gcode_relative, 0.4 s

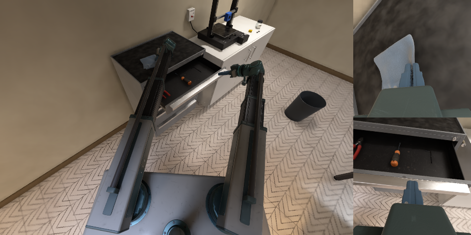R 807 -246 173, 56 57 -60, 72 -70 1, 0. L 996 216 140, 47 49 -73, 26 -87 -42, 3. Camera 34 4 766, 56 3 -83, 6 -100 0

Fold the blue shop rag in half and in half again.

T2 G91 G1 X-12.5 Y-10.2 Z-0.2 A0.0 B0.0 C0.0 S0.0
